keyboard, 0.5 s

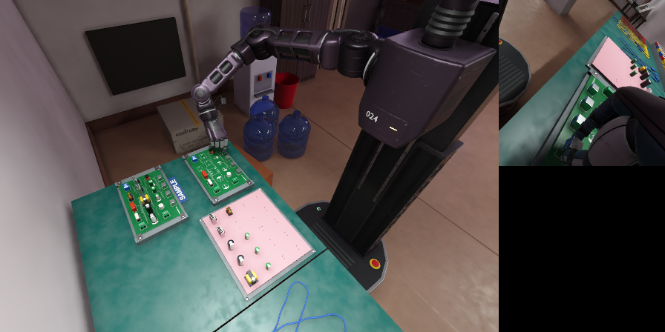R -97 607 667, 0 100 0, 53 0 -85, 3, tips 14 28 105, 14 49 106, 5 38 53, -8 36 47, -18 35 43. Base. Camera 640, 1 73 69, 100 -1 0

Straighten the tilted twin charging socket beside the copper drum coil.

> f8 k1 e2 x3
